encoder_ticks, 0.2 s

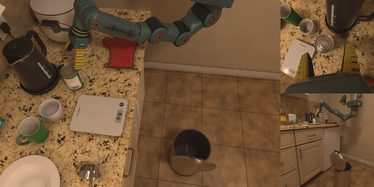R joints -48 66 44 22 0 -102 1, 467 429 1065, 32 36 -87, 73 -68 -1, 92. Torso joints 121. Base. Camera -11 879 1760, 20 -47 -86, -94 -33 -3
1502,2802,2544,2295,2048,882,2058,92,121,0,0,2048

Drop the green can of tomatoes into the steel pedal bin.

1501,2805,2540,2294,2048,885,2059,92,121,0,0,2048
